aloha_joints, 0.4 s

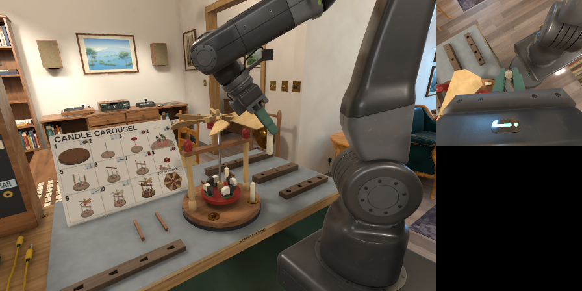R joints -43 7 108 -13 100 161, 275 48 1183, -25 -54 -80, -90 43 -1, 15. Torso joints 531. Base. Camera -129 443 1319, 82 -49 -31, -53 -85 -4
[-0.755, 0.117, 1.884, -0.228, 1.739, 2.805, 0.13, 0.531, 0.000, 0.000, 0.000]

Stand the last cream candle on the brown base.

[-1.012, 0.275, 1.865, -0.280, 1.573, 2.743, 0.00, 0.531, 0.000, 0.000, 0.000]
